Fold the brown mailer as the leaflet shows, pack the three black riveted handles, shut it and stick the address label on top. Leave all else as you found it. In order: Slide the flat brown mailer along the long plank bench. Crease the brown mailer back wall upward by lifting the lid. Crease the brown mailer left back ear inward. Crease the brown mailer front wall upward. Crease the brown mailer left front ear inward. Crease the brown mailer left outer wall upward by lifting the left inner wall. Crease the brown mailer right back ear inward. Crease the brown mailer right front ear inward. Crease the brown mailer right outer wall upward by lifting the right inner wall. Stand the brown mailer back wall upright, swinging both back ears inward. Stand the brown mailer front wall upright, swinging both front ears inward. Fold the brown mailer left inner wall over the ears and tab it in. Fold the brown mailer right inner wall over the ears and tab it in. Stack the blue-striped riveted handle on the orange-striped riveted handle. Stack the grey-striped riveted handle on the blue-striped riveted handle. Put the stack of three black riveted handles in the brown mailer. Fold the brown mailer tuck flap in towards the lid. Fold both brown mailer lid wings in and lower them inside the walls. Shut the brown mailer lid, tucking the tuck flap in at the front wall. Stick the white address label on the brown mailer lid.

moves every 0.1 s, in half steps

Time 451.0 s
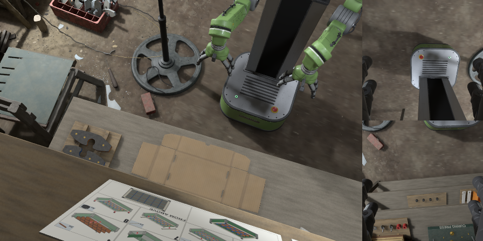C567 R535825451500600500592500461126t518426647i518574647m482574647r482426647e571789513 L620824422500600500408500539126t518574647i518426647m482426647r482574647e664788479

R500498502 L500498502t500499500i500501500m500501500r500499500
R466492512506500517500t500506500i500494500m500494500r500506500 L514492472489502496500t500494500i500506500m500506500r500494500
R414484530514498542500t500512500i500489500m500489500r500511500 L537482426471506490500t500488500i500512500m500512500r500488500
R380468539519496559500t500511500i500489500m500489500r500511500 L552470396460508484500t500488500i500512500m500512500r500488500
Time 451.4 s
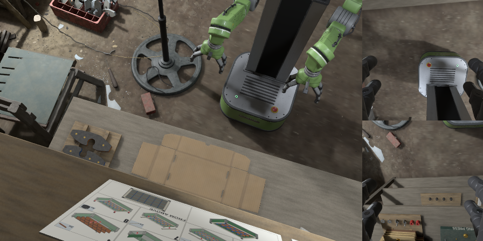C567 R524822455482598506591519463115t518435647i518565647m482565647r482435647e571789512 L625822411504599488409509541114t518565647i518435647m482435647r482565647e664789478

R370452542521496567500t500509499i500489499m500489499r500510499 L559462388457508481500t500491500i500511500m500511500r500489500
R376434540524494568500t500506500i500489500m500489500r500511500 L559454390454508480500t500494500i500511500m500511500r500489500
R384420539526494568500t500505500i500489500m500489500r500511500 L558446393454508478500t500495500i500511500m500511500r500489500
R395404536528492568500t500505500i500488500m500488500r500512500 L557436397452506478500t500495500i500511500m500511500r500489500
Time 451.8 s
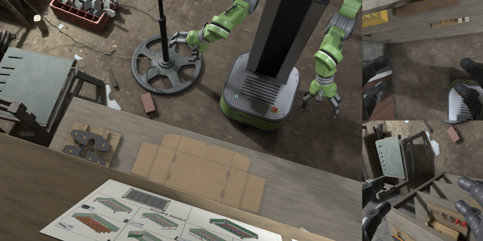C567 R497808463440577520573563474094t518443647i518553647m482553647r482447647e570792511 L637812387516589458414534539092t518556647i518448647m482448647r482552647e661792474

R406390529528492568500t500507500i500489500m500489500r500511500 L554428404452506478500t500494500i500511500m500511500r500489500
R419378522529492567500t500508500i500489500m500489500r500511500 L553420408454506478500t500492500i500511500m500511500r500489500
R432370515531490565500t500508500i500488500m500488500r500512500 L552414412454506476500t500492500i500511500m500511500r500489500
R446364508535488564500t500509500i500488500m500488500r500512500e500502500 L547406418451506474500t500491500i500512500m500512500r500488500
